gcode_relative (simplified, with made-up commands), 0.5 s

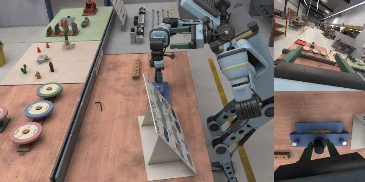R 481 77 130, 0 0 -100, -20 98 0, 45. L 412 410 512, 99 -11 -7, -10 -98 16, 110. Base. Camera 477 1587 1013, 7 -84 -54, -100 -5 -7

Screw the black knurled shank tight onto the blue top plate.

T1 G91 G1 X0.0 Y-0.1 Z0.0 A0.1 B-0.2 C14.4 S26.8
